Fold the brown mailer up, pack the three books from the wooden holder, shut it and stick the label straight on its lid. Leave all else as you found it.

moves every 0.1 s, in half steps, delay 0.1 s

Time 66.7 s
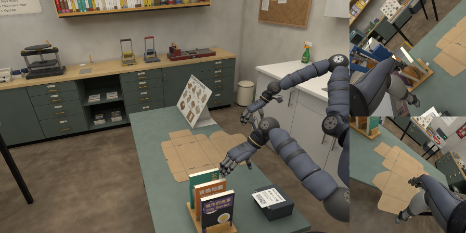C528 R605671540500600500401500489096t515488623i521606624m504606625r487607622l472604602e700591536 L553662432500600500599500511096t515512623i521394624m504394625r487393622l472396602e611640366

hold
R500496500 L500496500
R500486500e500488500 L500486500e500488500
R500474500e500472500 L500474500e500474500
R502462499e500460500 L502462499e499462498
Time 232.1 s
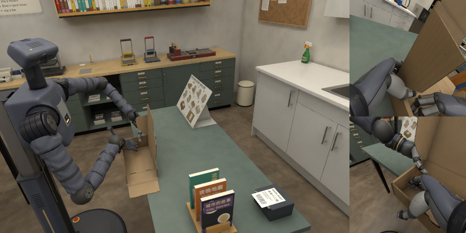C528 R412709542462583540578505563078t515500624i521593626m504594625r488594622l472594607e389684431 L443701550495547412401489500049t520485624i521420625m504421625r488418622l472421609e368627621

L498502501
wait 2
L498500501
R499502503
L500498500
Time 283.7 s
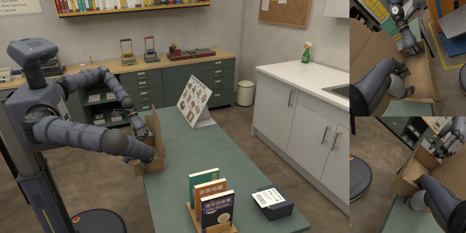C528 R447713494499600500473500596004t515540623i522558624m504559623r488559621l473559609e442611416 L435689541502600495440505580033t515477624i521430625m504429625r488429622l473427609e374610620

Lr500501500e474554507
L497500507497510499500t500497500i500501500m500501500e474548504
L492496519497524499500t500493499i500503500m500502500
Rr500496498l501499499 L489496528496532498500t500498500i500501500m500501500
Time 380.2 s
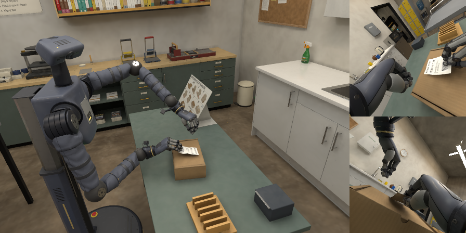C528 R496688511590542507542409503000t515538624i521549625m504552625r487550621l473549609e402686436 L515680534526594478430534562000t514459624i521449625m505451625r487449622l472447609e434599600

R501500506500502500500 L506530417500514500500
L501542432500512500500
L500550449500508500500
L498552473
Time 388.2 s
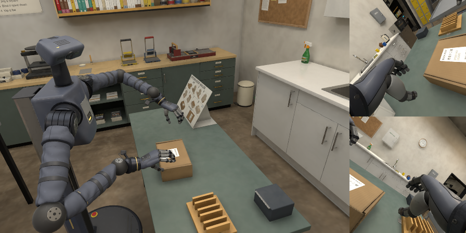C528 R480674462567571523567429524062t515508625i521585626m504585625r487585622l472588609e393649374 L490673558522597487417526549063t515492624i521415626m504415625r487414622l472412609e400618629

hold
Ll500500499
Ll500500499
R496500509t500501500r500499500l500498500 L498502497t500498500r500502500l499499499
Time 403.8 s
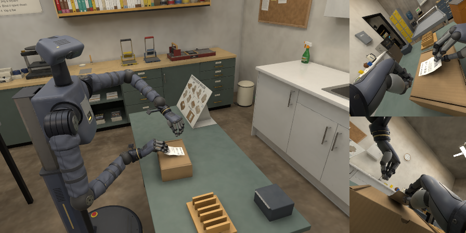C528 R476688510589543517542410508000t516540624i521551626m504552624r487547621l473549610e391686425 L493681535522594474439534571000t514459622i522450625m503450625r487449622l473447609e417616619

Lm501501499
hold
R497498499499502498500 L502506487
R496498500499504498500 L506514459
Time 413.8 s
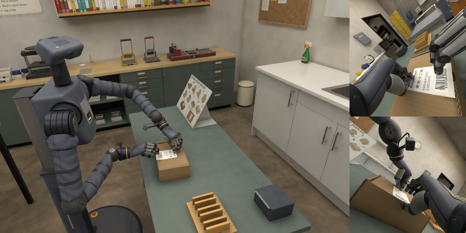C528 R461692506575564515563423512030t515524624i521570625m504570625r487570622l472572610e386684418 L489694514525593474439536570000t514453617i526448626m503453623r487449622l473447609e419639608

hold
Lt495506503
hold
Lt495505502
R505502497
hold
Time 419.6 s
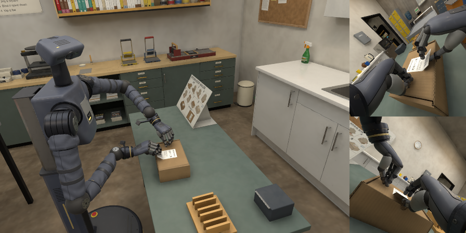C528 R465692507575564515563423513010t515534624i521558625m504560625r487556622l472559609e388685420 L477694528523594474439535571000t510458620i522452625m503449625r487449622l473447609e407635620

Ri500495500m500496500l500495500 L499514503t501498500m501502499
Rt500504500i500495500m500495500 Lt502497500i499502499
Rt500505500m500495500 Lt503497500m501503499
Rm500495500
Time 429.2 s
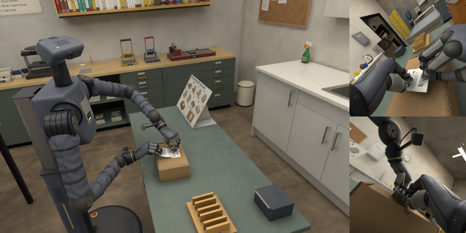C528 R468691509589542517541409508000t516539624i521551626m504551624r488550621l472549609e392685422 L486694513523594474438535571000t512455622i521450626m504448626r487449621l473447609e417641609

R502498492500492500500
R502500492500492500500
R503500493500490500500
R503500493500490500500
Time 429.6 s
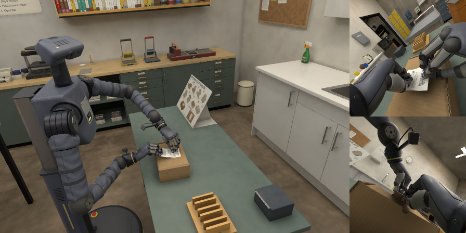C528 R468691508588542522540409511000t516539624i521551626m504551624r488550621l472549609e393684418 L486694513523594474438535571000t512455622i521450626m504448626r487449621l473447609e418641608

hold
hold
hold
L499514503
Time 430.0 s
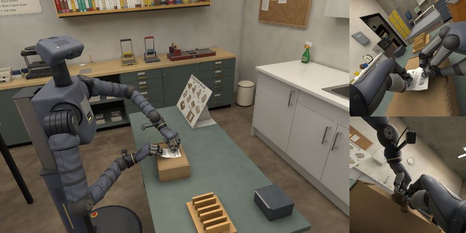C528 R469691507587542526540409512000t516539624i521551626m504551624r488550621l472549609e394683415 L486694513523594474438535571000t512455622i521450626m504448626r487449621l473447609e418641608

Rt499505499i500497499 L499520503
R503500501t500502500i500499500m500499500 L499524503
R503498501t500499500i500501500m500501500r500501500l500501500 L499528503
R504498500t500498500i500503501m500502500r500503500l500503500 L499530503
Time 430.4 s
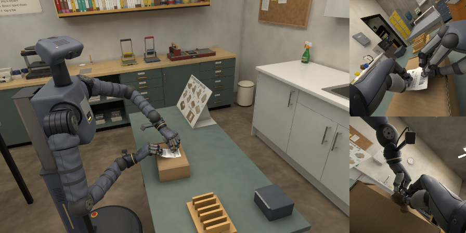C528 R469690507587542525540409512000t515539625i521552626m504552624r488550621l472549609e394683415 L486694513524593473439536571000t512454622i521449626m504447626r487449621l473447609e417641608

R504498500t500497499i500507501m500504500r500504500l500504500
R504498500t500496499m500505500r500505500l499505500
R504498500t500491499i500512500m500509500r500508500l499514500
R504496500t500491499i500510499m500508501r500509500l500510500
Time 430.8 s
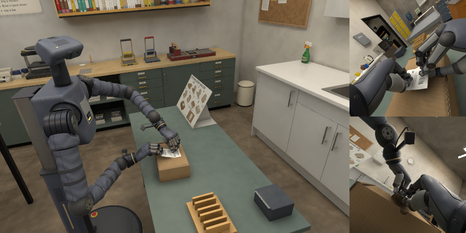C528 R469690507587542525540409512006t515534624i521554627m504556624r488555621l472554609e395683415 L486694513524593473439536571000t512454621i521449626m504447625r487449621l473447609e417641608

Rt500493499i500507499r500508501l500508500
R497500499t500496500i500503499l501504500
R492502498
R486502497t499501500
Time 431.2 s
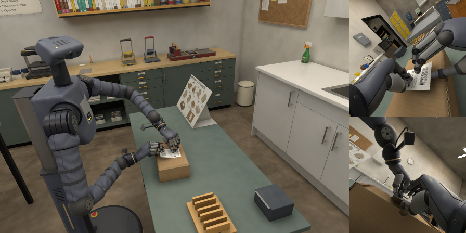C528 R469689507587541525540409512024t515524624i521564626m504563625r488564622l472565609e395683415 L486694513524593473439536571000t512454621i521449626m504447625r487449621l473447609e417642608

R484502496l500501500
R481502495t499503499m500501500
R479502496t499503499
Rt500504500
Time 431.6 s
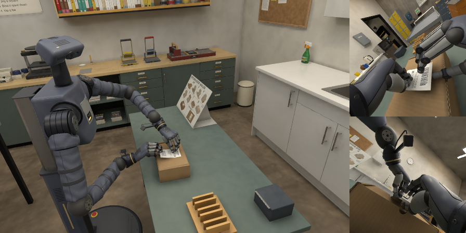C528 R466690507587541525539409512022t515526624i521564626m504563625r488564622l472566609e393683414 L486694513524593473439536571000t512454621i521449626m504447625r487449621l473447609e417641608

hold
hold
Rt500501500
hold
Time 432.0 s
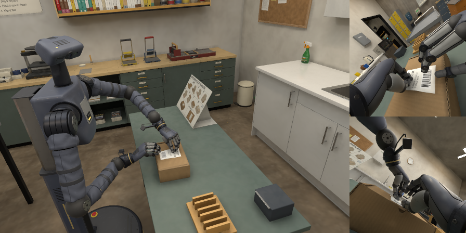C528 R465689507587542525540409512019t515529624i521564626m504564625r488564622l472566609e392683414 L486694513524593473439536571000t512454621i521449626m504447625r487449621l473447609e417642608

hold
hold
R507504500
hold
hold
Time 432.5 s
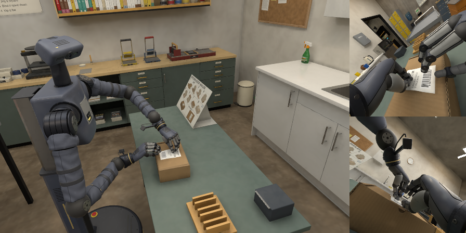C528 R465690507587542525540409512019t515530624i521564626m504564625r488564622l472566609e392683414 L486694513524593473439536571000t512454621i521449626m504447625r487449621l473447609e417642608

hold
R503492498498492508500t500502499i500498499r500498500l500497500
R506484499495486515500t501509498i500495499m500498500r500495500l500495500
R518488499490482518500t500504500i500495500m500496500r500496500e523482465
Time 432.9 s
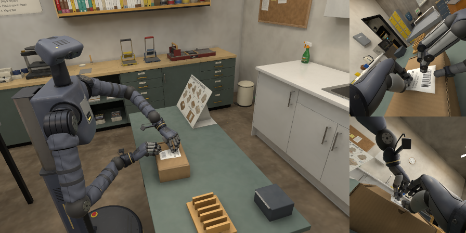C528 R465688507585545528543411515017t515531624i521563625m504564625r488563622l472565609e393682413 L486694513524593473439536571000t512454621i521449626m504447625r487449621l473447609e417642608

R529496501489478521500r500495500l500495500
R537502503488476523500t499500501i500497500m500496500l500497500
R540506504489474525500t500502500i500495500m500496500r500495500l500495500
R543508505489474525500t500503500m500496500r500495500l500495500
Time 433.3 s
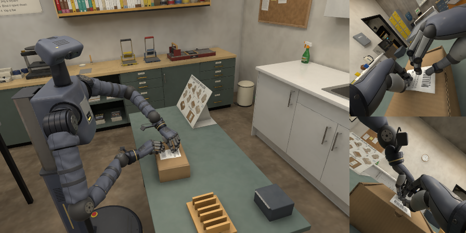C528 R470688508571560536552420529009t515535624i521558625m504559625r488557622l472559609e399678406 L486694513524593473439536571000t512454621i521449626m504447625r487449621l473447609e417642608

R543510505490476522500t500504500i500496500m500495500r500495500l500495500
R534522503494486513500i500495500m500495500
R523536503t500504500m500495500l500498500
R503528501t500504500r500499500
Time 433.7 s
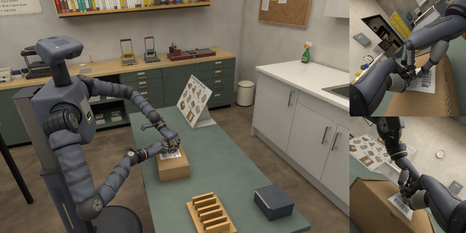C528 R477692509558570541557429541000t515539624i521552626m504553625r488552622l472554609e411672402 L486694513524593473439536571000t512454621i521449626m504447625r487449621l473447609e417642608

R489514497t500503501
R483508494499500503500t501501499i500495498m500499499
R481508495t502509496i499489496m501495498e492496491
R479508496t503518491i499484494m501493497e490498492
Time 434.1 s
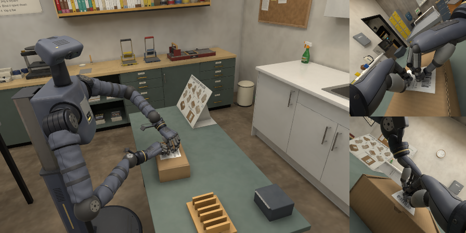C528 R474694508558570541557429541000t515544623i521553626m504551625r488551622l472553609e408673402 L486694513524593473439536571000t512454621i521449626m504447625r487449621l473447609e417642608

R481506495t502512495i499489496m501495498
R481504495t501503500i499494498m500499500
R484500496t500498500i498497499
R489490497i499497499
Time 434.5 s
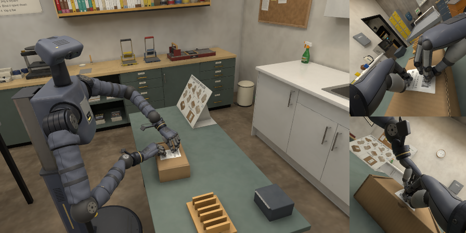C528 R469694507558570541557429541000t515544623i522552626m504550625r488551622l472553609e406673400 L486694513524593473439536571000t512454621i521449626m504447625r487449621l473447609e417642608

R502478499
R526480493
R546492487
R554500481
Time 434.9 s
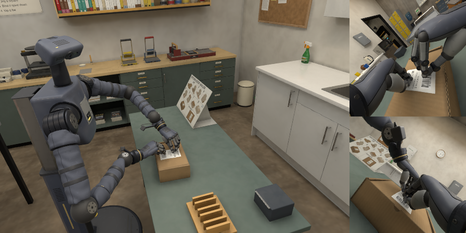C528 R471691506558571541557429541000t515542623i522551626m504549625r488551622l472553609e407672399 L486694513524593473439536571000t512454621i521449626m504447625r487449621l473447609e417642608

R551504483e525486492
R538516489 Le505498497
R519528496
R498520497
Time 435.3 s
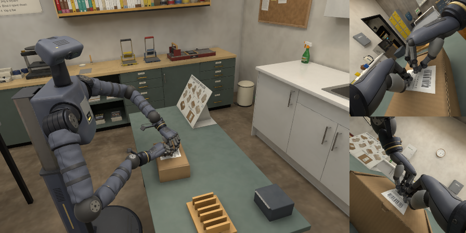C528 R480693504558571541557429541000t515542623i522551626m504549625r488551622l472553609e411669398 L486694513524593473439536571000t512454621i521449626m504447625r487449621l473447609e417641609

R485508495
R478506495t501510496i499492496m500497498
R476506496t502519491i498487494m500494497
R477506497t503520491i498487494
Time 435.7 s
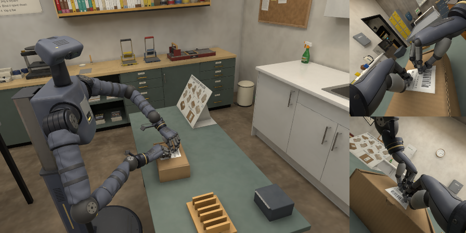C528 R476694503558570541557429541000t514544622i522551626m504549625r488551622l472553609e408670397 L486694513524593473439536571000t512454621i521449626m504447625r487449621l473447609e418640609

R479504496t502510496i499492497m501497499
R480504494t501501499i500497499m501499499
R481500495t500497501i500499500m501500500
R489488497t500497500
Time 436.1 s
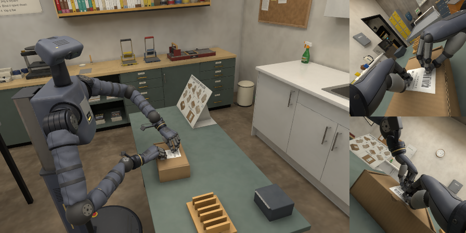C528 R470694502558571541557429541000t514544622i522552626m504549625r488551622l472553609e404670396 L486694513524593473439536571000t512454621i521449626m504447625r487449621l473447609e418640609

R499478503
R513482522e525502515
R524494544e533516536
R526500555t500501500e532522549
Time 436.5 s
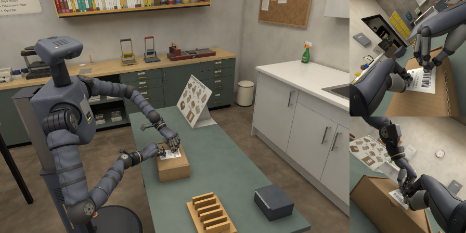C528 R470691504558570541557429541000t514542622i522551626m504549625r488551622l472553609e405670396 L486694513524593473439536571000t512454621i521449626m504447625r487449621l473447609e418640609

R524504551
R519516535i500498499
R510526520
R497522507
